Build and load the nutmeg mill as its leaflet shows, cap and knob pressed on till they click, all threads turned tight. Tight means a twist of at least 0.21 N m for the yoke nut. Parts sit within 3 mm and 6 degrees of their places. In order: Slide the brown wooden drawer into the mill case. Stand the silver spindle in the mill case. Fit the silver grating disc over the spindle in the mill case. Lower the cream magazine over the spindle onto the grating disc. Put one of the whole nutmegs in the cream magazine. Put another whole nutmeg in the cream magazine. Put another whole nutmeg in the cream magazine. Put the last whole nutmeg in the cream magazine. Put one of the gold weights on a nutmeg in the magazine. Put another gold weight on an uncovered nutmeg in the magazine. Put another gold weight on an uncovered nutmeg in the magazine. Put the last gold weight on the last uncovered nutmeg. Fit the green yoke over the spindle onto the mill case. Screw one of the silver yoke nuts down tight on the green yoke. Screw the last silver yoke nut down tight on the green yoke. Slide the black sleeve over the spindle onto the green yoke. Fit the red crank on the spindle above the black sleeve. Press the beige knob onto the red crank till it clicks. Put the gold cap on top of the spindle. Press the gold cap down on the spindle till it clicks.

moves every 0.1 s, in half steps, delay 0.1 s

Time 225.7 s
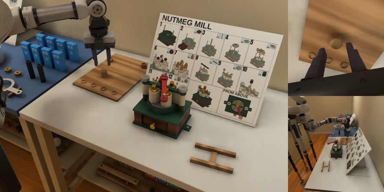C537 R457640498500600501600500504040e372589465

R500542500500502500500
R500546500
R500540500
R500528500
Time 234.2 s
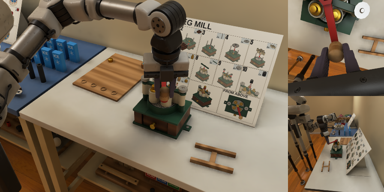C537 R512614410501599512600498503032e438568455

hold
hold
R500496500
R500480500
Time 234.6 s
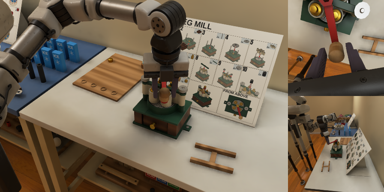C537 R512614410501599512600498503039e438568455

R499460506
R489448528
R476448553499500502500
R468474576
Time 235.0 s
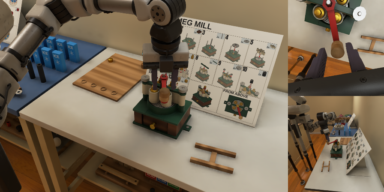C537 R511605414501599512600498503039e433564455

R461504588497500501500
R459524592
R459530592498500499500
R459530592497500501500
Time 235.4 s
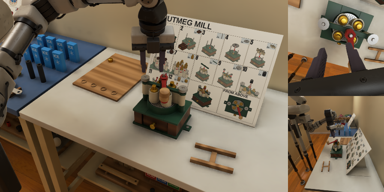C537 R502606434501599511600499503039e418569462

R459530592497500501500
R459530592
R462530591497500501500e441516510
R460532590e441502503
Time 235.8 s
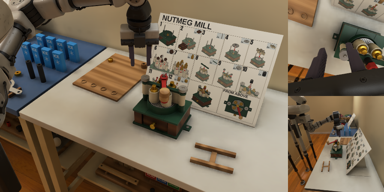C537 R493612454501600509600499503039e404575466

R459530592498500499500e445506503
R459530592498500499500
R462530591497500501500
R462532591497500501500
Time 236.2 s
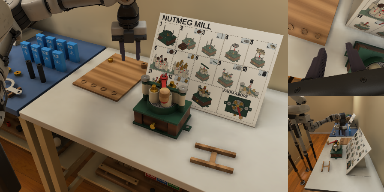C537 R485619474501600506600499503039e394579467

R460530590497500501500
R460530590497498501500
R459532592
R461532593498500499500
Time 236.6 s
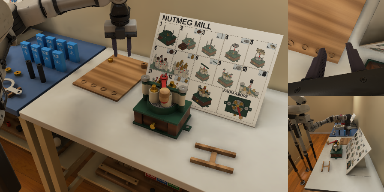C537 R476626494500600504600499503039e389584468

R461530593
R460530590497500501500
R460532590
R462536587
